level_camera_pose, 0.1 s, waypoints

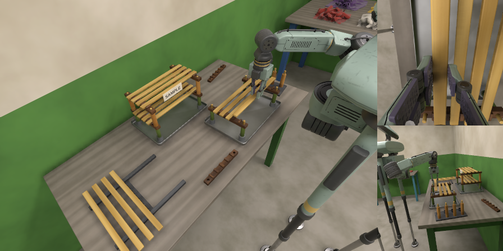R 256 620 765, 0 100 -1, -73 0 68, 21. Base. Camera 1552, -7 73 68, 100 10 0
R564655441500600499427500568021 B500500500

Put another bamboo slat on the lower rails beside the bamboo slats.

R564664441500600499427500568000
